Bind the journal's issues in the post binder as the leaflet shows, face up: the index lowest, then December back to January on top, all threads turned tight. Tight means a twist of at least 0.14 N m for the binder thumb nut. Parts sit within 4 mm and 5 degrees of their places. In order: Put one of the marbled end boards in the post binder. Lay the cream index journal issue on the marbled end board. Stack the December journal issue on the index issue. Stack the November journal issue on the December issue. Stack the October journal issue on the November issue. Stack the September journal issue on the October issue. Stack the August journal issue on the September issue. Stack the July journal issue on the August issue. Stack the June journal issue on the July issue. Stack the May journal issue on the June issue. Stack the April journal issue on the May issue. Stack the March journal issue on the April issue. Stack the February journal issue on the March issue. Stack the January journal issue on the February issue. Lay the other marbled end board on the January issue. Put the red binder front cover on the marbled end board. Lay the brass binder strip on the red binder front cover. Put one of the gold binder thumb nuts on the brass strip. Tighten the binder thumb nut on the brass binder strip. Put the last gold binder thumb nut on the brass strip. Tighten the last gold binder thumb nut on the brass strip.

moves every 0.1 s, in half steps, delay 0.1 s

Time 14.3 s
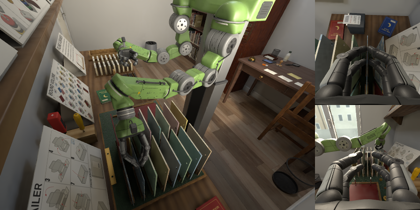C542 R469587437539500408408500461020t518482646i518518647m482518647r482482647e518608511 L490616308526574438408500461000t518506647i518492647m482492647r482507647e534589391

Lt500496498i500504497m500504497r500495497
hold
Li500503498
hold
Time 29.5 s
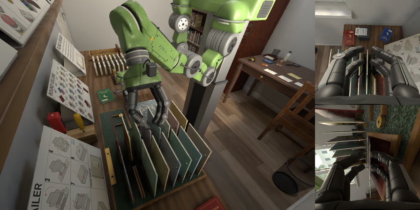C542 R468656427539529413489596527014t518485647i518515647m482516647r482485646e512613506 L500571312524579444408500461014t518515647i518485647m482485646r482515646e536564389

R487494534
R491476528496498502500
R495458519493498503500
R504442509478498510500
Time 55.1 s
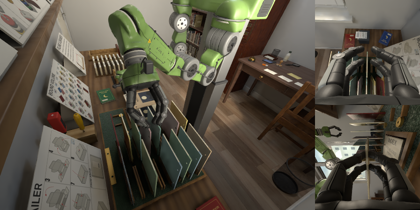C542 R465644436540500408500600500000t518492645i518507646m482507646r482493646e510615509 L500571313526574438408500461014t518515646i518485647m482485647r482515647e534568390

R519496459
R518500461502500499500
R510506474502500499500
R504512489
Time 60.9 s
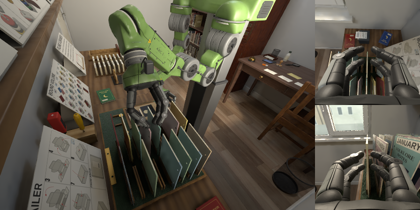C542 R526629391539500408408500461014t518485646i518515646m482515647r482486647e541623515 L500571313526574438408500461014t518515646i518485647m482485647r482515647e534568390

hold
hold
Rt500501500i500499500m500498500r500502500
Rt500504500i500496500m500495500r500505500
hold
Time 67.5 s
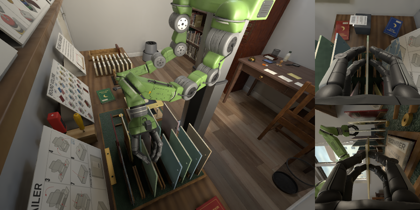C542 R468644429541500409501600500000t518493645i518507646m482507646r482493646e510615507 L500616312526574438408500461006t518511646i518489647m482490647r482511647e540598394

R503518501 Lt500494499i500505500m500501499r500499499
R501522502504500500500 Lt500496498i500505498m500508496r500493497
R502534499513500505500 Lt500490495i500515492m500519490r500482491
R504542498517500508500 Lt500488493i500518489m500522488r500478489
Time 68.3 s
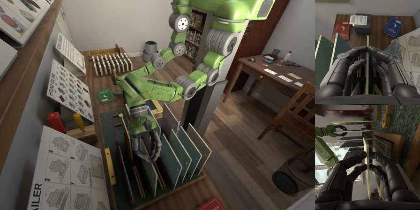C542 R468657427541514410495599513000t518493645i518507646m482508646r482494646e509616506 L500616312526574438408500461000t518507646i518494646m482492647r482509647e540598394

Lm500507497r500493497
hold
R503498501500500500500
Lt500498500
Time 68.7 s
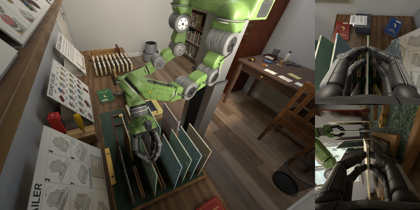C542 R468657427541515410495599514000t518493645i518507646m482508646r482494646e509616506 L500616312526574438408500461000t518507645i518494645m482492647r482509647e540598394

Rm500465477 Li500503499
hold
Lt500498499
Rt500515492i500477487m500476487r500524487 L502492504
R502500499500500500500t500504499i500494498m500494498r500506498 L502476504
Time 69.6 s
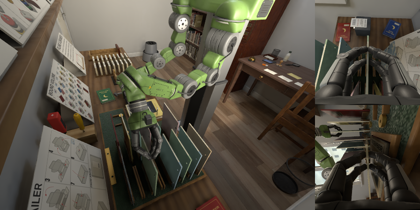C542 R468657427541515410495599514003t518491646i518509646m482510647r482492647e510616506 L500609312526574438408500461000t518507646i518494646m482492647r482509647e539595394

R501492506t500493500i500507500m500507500r500491500 L503418501
R495496518t500491501i500509501m500509500 L503412501
R489498529t500494501m500507500 L502410504
R487498534i500505501m500502500 L502408504
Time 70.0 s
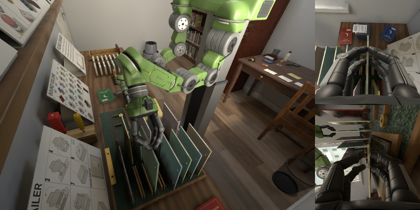C542 R468656428541515410495599514015t518484646i518515646m482516647r482486646e510616506 L500594311526574438408500461000t518507646i518494646m482492647r482509647e537585392

R487492534i500503500 L502410504
R492472526499500503500i500501500r500499500 L502410504
R494450516492500508500i500499500 L503412503
R497424503478500519500i500498500 L506412504
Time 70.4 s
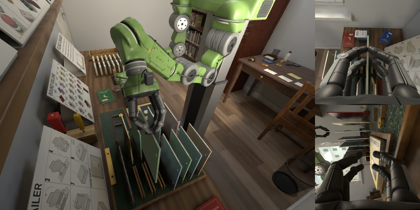C542 R465654434541515410494599514022t518482646i518520647m482518647r482483647e509615508 L500575312527574439408500461000t518507646i518494646m482492647r482509647e534572389

R499404492465500531500 L511422506
R501392478462498538500 L519442509
R506386464464498542500 L523468512
R511384451470498542500 L517486508
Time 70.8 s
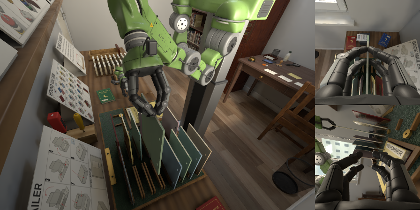C542 R464635433539505408475597495020t518482646i518518647m482518647r482482647e513613509 L502559313526574439408500461000t518507646i518494646m482492647r482509647e534560389

R514388443476498539500
R515388439480500539500
R515390439480500539500
R515388441481500541500
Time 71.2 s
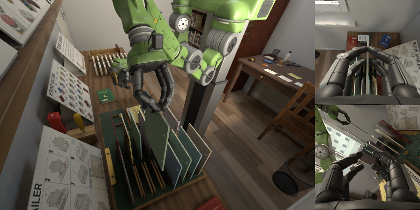C542 R466612421539501408448582478020t518482646i518518647m482518647r482482647e514611506 L504558313526574438408500461000t518507646i518494646m482492647r482509647e535559389

R515388441483500540500
R515390441482500539500
R516392438482500539500
R520398430482502539500
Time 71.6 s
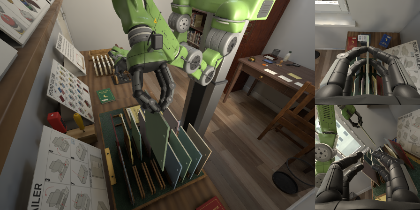C542 R470586406540500408425557467020t518482646i518518647m482518647r482482647e510604498 L504558313526574438408500461000t518507646i518494646m482492647r482509647e535559389

R525412419482502539500
R532436405483502536500
R536460394485502531500
R542484387488502527500
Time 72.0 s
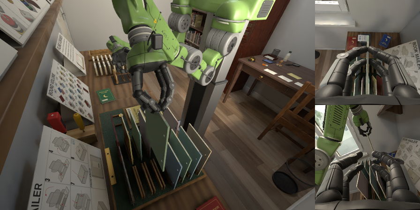C542 R474570390540500408414533463020t518482646i518518647m482518647r482482647e507600490 L504558313526574438408500461000t518507646i518494646m482492647r482509647e535559389

R546502386491502524500
R546510386492502521500
R544510387491502519500
R542510392491502519500
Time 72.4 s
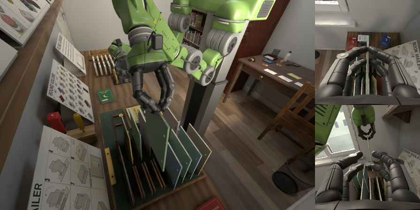C542 R483569365540500408409514461020t518482646i518518647m482518647r482482647e506596477 L504558313526574438408500461000t518507646i518494646m482492647r482509647e535560390

R540510402494502516500
R533508420496502511500
R525506439498502505500
R522504451499502503500
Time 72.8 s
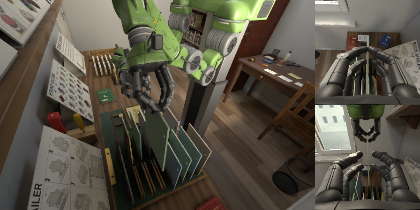C542 R491570344540500408408502460020t518482646i518518647m482518647r482482647e507590464 L504558313526574438408500461000t518507646i518494646m482492647r482509647e535559390

R522502455
R520502461
R517502469
R509500485
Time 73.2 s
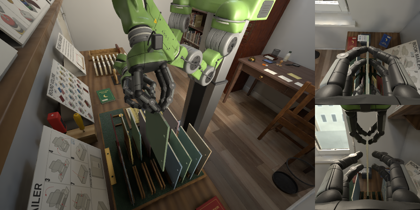C542 R495570333539500408408500461020t518482646i518518647m482518647r482482647e508586457 L504558313526574438408500461000t518507646i518494646m482492647r482509647e535559390

hold
hold
hold
hold
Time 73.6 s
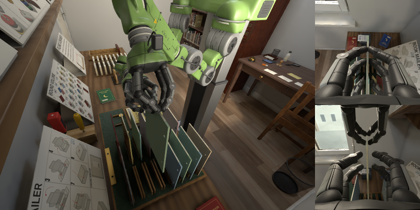C542 R496571331539500408408500461020t518482646i518518647m482518647r482482647e509585456 L504558313526574438408500461000t518507646i518494646m482492647r482509647e535559390

hold
L502496505
hold
hold
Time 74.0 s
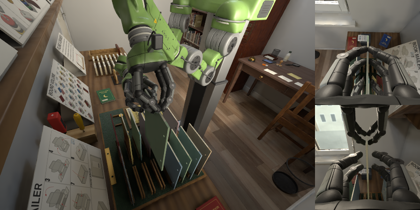C542 R496571331539500408408500461020t518482646i518518647m482518647r482482647e509585456 L504558313526574438408500461000t518507646i518494646m482492647r482509647e535559390

hold
hold
hold
hold
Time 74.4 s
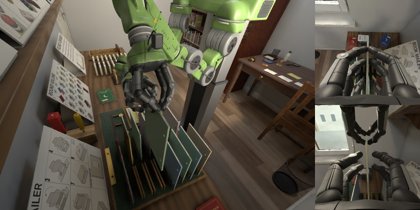C542 R496571331539500408408500461020t518482646i518518647m482518647r482482647e509585456 L504558313526574438408500461000t518507646i518494646m482492647r482509647e535559390

hold
hold
hold
hold
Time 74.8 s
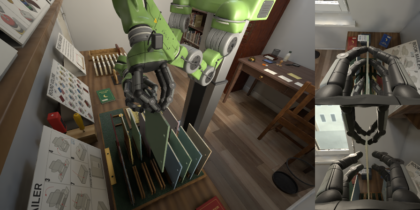C542 R496571331539500408408500461020t518482646i518518647m482518647r482482647e508585456 L504558313526574438408500461000t518507646i518494646m482492647r482509647e535559390

hold
hold
hold
hold
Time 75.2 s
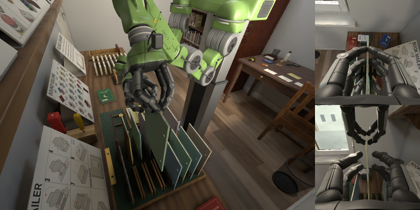C542 R496571331539500408408500461020t518482646i518518647m482518647r482482647e509585456 L504558313526574438408500461000t518507646i518494646m482492647r482509647e535559390

hold
hold
hold
hold
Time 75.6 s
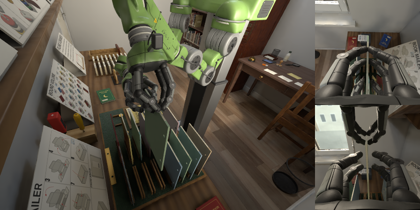C542 R496571331539500408408500461020t518482646i518518647m482518647r482482647e509585456 L504558313526574438408500461000t518507646i518494646m482492647r482509647e535559390

hold
hold
hold
hold
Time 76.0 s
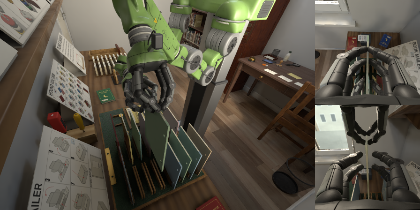C542 R496571331539500408408500461020t518482646i518518647m482518647r482482647e509585456 L504558313526574438408500461000t518507646i518494646m482492647r482509647e535559390

hold
hold
hold
hold
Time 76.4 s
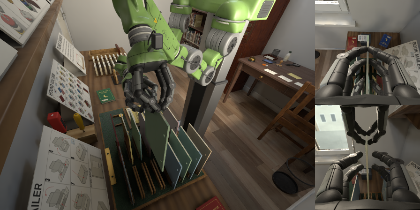C542 R496571331539500408408500461020t518482646i518518647m482518647r482482647e509585456 L504558313526574438408500461000t518507646i518494646m482492647r482509647e535559390

hold
hold
Rt500503500i500496500m500496500r500504500
Rt500504500i500495500m500495500r500505500
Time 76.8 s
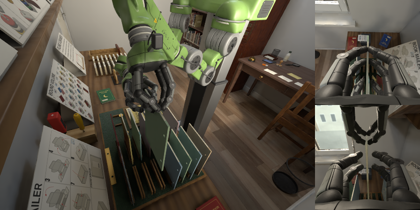C542 R496571331539500408408500461020t518482646i518518647m482518647r482482647e509585456 L504558313526574438408500461000t518507646i518494646m482492647r482509647e535559390

Rt500504500i500495500m500495500r500505500
Rt500504500i500494500m500495500r500505500
Rt500504500i500495500m500495500r500505500
Rt500504500i500494500m500495500r500505500
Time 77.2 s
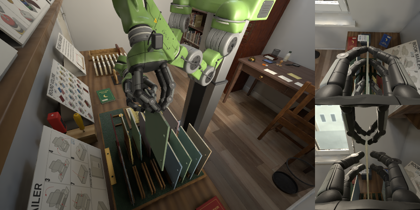C542 R496571331539500408408500461011t518486646i518513647m482513647r482487647e509585456 L504558313526574438408500461000t518507646i518494646m482492647r482509647e535559390

Rt500504500i500494500m500495500r500505500
Rt500504501i500494500m500494500r500505500
Rt500501499i500496498m500496498r500504498
Rt500511495i500483491m500482491r500518491
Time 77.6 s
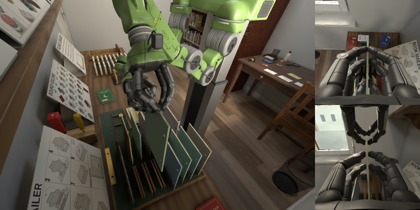C542 R496571331539500408408500461002t518490647i518508648m482509648r482491647e509585456 L504558313526574438408500461000t518507646i518494646m482492647r482509647e535559390

Rt500520488i500470481m500471481r500530481
Rt500525485i500466476m500466476r500535476
Rt500523486i500467477m500466477
Rm500467478
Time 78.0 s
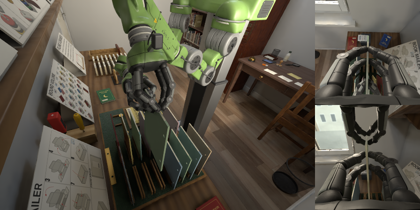C542 R496571331539500408408500461000t518492646i518506646m482507646r482492646e509585456 L504558313526574439408500461000t518507646i518494646m482492647r482509647e535559390

Rr500534478
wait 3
Lr500494497
Lt500501500i500499500m500502498r500497498
Lt500506501i500494501m500496499r500503499
Lt500508501i500492501m500493500r500505500
Li500493501m500493500r500506500
Lm500495500
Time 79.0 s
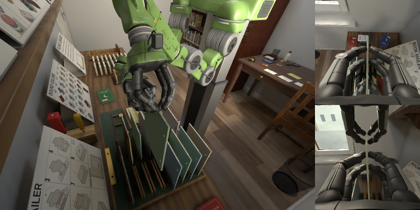C542 R496571331539500408408500461000t518492645i518506646m482507646r482492646e509585456 L504558313526574438408500461006t518512646i518490646m482489646r482511646e535559390

Li500498500m500498500r500502500
hold
hold
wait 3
R499496512 L502494504
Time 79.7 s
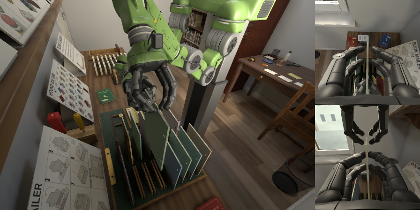C542 R496571331539500408408500461000t518492645i518506646m482507646r482492646e508585456 L504558313526574439408500461014t518515647i518485647m482485647r482515647e535559390

R490496531 L502482504
R479498557501500497500 L502474505
R467498589502500495500 L501480506
R455498612502498495500 L501490506
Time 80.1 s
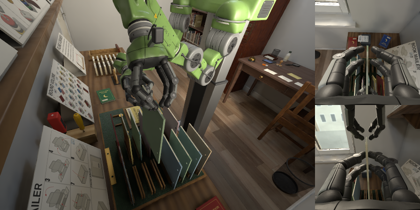C542 R493571339539501408408502461000t518492645i518506646m482507646r482493646e508588460 L504555313526574439408500461014t518515647i518485647m482485647r482515647e535557390

R449498623502498495500
R448498626501498493500
R450498625501498493500
R450500625501498493500 L502504504
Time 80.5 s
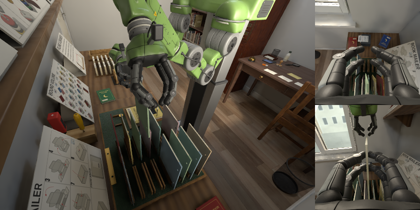C542 R482571364539500408408507461000t518492645i518506646m482507646r482493646e506596474 L504554314526574439408500461014t518515647i518485647m482485647r482515647e535556390

R448500626501498493500 L497520503497500499500
R448504626503498492500 L493540503495500498500
R453518626506498484500 L487560501492500497500
R456536624509498476500 L486566502492500497500
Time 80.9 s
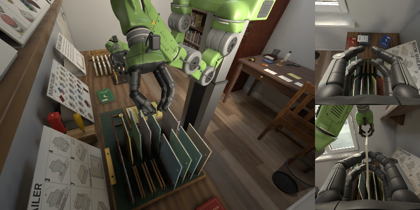C542 R470572392539500408409515462000t518492645i518506646m482507646r482493646e505601491 L502562313527572436408500461014t518515647i518485647m482485647r482515647e534564390

R464558616513498466500 L490554502492500497500
R471572609516498458500 L495534502
R476582605519498454500 L499516503
R478588599520498452500
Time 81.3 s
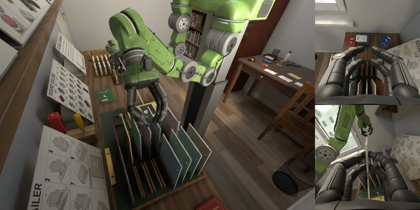C542 R464584413539500408415539464000t518492645i518506646m482507646r482493646e507605500 L500570313528569434408500461014t518515647i518485647m482485647r482515647e534571392

R483598591522498446500
R489606579525498443500
R495614563526500440500
R502618545525500439500e506510515 Le497502499
